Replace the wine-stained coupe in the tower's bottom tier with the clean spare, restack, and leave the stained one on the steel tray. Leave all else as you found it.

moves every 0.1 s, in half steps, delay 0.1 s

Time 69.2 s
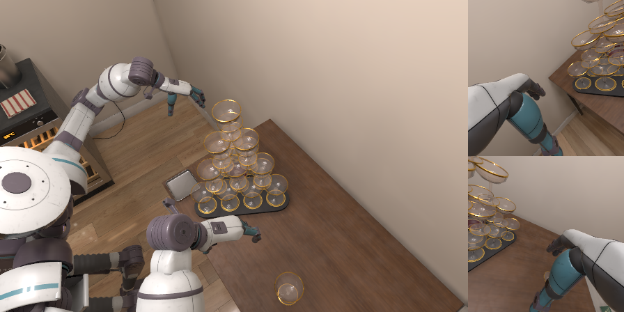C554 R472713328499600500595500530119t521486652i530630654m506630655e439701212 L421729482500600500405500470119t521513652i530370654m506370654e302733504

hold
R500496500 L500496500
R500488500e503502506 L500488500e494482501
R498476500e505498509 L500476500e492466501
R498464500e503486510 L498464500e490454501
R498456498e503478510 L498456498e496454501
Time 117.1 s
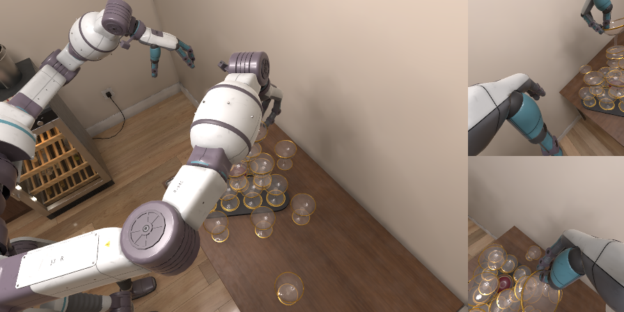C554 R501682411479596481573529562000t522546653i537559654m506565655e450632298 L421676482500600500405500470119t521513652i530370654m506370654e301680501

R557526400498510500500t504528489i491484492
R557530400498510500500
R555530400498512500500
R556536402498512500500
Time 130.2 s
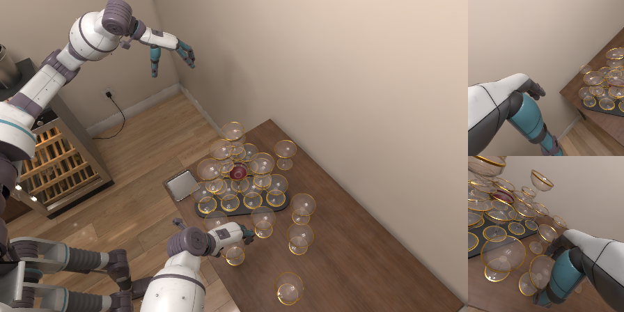C554 R468751339502600499587499549089t521503653i530612655m505612655e431669213 L421676482500600500405500470119t521513652i530370654m506370654e301680501

R495410507500502500500t500490500i500509500m500510500
R493394523500508500500t500495500e517454518
R487398542500516500500e534450544
R483410567500524500500e550460576
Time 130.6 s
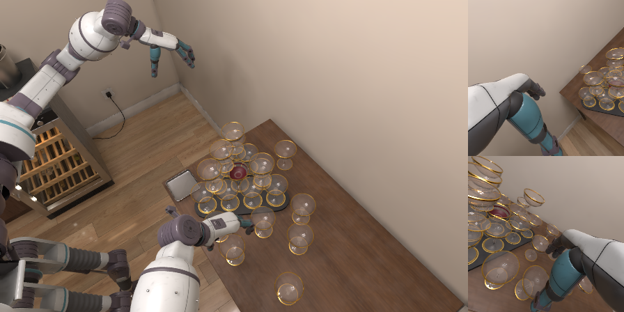C554 R467733341502600499589499545111t521492653i530623655m505623655e431663213 L421676481500600500405500470119t521513652i530370654m506370654e301680501

R477424586498528502500
R473440600498532502500
R470454607500534500500
R468466611500534500500
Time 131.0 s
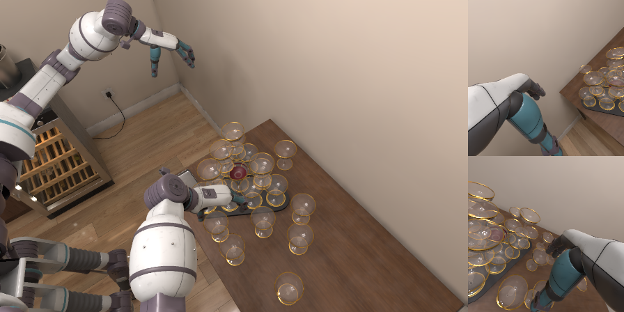C554 R462719358501600499596500526111t521492653i530624655m505624655e442656231 L421676482500600500405500470119t521513652i530370654m506370654e301680501

R469472613500534500500e547484659
R469474613500534500500
R469476613500532498500
R468484609500526500500e512454654
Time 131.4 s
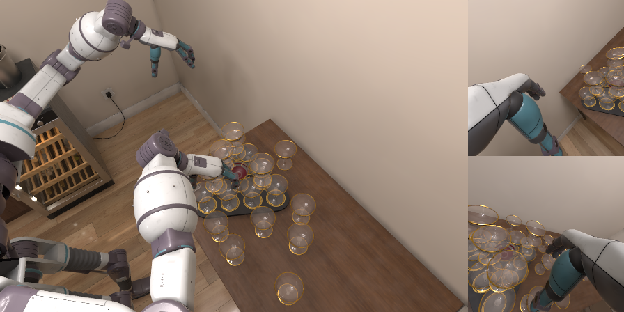C554 R456713380500600500600500503111t521492653i530624655m505624655e452654262 L421676482500600500405500470119t521513652i530370654m506370654e302680501

R471494599500522500500e502422635
R482506565500514498500e496440589
R490520530e498486543
R499520504502502500500
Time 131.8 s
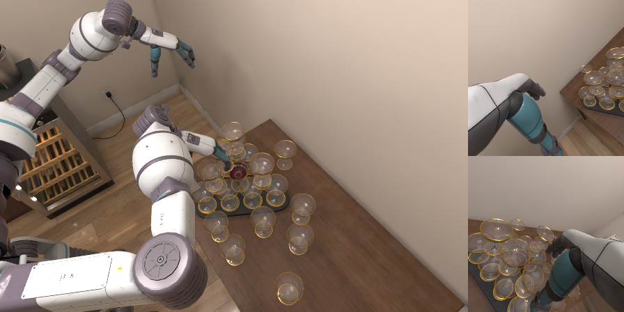C554 R451713398501600499599499489111t521492653i530624655m505624655e453643288 L421676482500600500405500470119t521513652i530370654m506370654e302680501

hold
hold
hold
hold
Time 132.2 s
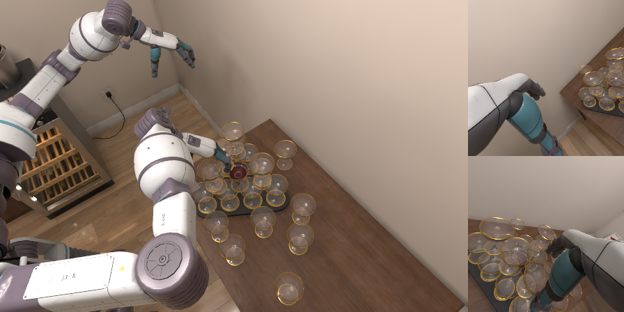C554 R451714397501600500599499488111t521492653i530624655m505624655e453644290 L422676481500600500405500470119t521513652i530370654m506370654e302680501

hold
R500508500
R500516500
R498528500
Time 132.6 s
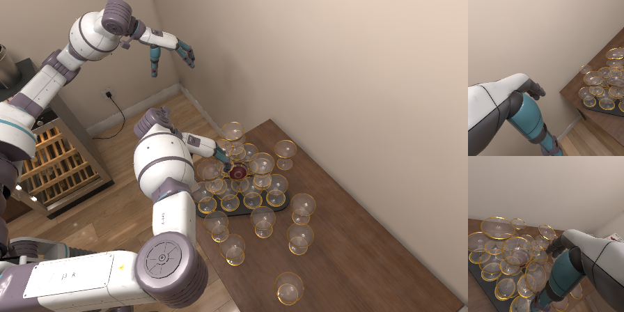C554 R451715398501600500599499489111t521492653i530624655m505624655e453645290 L421676482500600500405500470119t521513652i530370654m506370654e301680501

R498534500
R498532500
R500524500
R500512500
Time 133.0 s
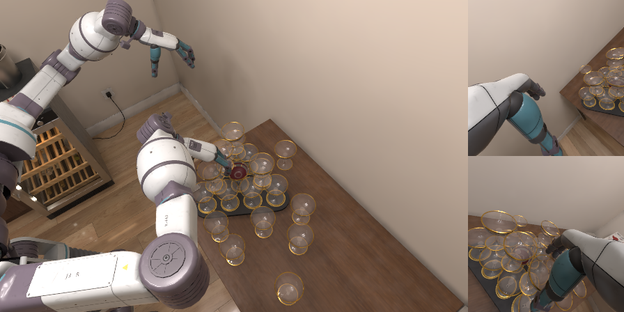C554 R451721398501600500599499489111t521492653i530624655m505624655e453648290 L421676482500600500405500470119t521513652i530370654m506370654e301680501

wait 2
Rt500502500i500499500m500499500
Rt500506500i500495500m500496500
Rt500509500i500492500m500492500
Rt500510500i500490500m500490500
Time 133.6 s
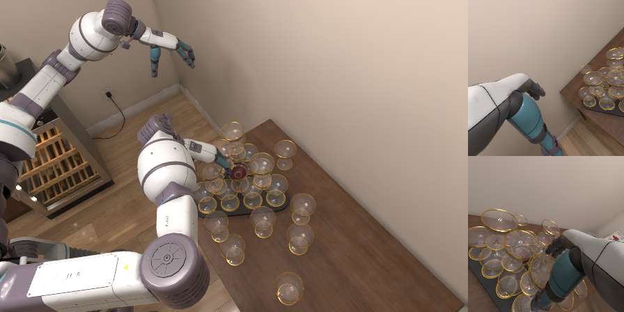C554 R451722398501600500599499489103t521497653i530620655m505621655e453649290 L421676482500600500405500470119t521513652i530370654m506370654e301680501

Rt500510500i500490500m500489500
Rt500510500i500490500m500489500
Rt500511500i500490500m500489500
Rt500499500i499500500m501500500
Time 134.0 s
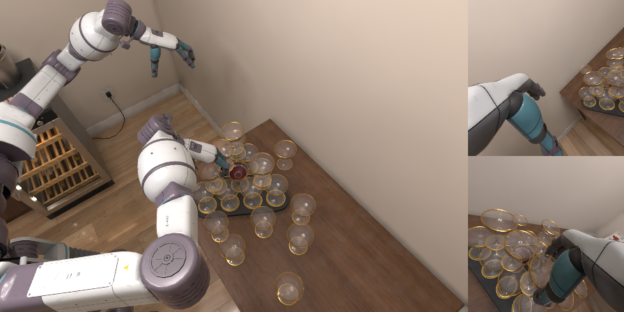C554 R451722398501600500599499489080t521507653i530608655m505608655e453649290 L421676482500600500405500470119t521513652i530370654m506370654e301680501

Rt500504500i500499500m500501499
Rt500510500i500496500m500500499
Rt500513500i500493500m500497499
Rt500511500
Rt501512500i500491500m500494500
hold
Rm500495500
hold
R500492500
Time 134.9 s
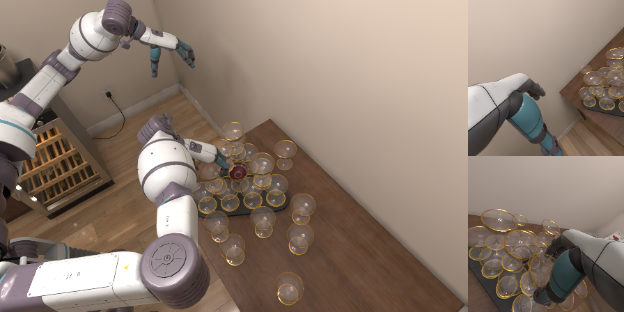C554 R451722398501600500599499489078t522509653i530608655m506607654e453649290 L421676482500600500405500470119t521513652i530370654m506370654e301680501

R500478500
R500454500
R498426500
R498400500e490422499
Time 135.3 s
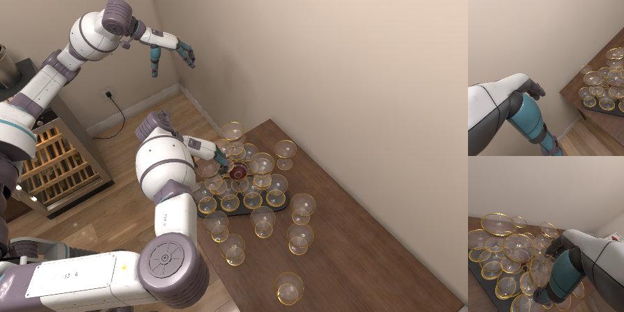C554 R451717398501600500599499489079t522509653i530608655m506607654e453647290 L421676482500600500405500470119t521513652i530370654m506370654e301680501

R498386500e485396494
R510388503498498500500e483406494
R533400506
R564420510500494502500
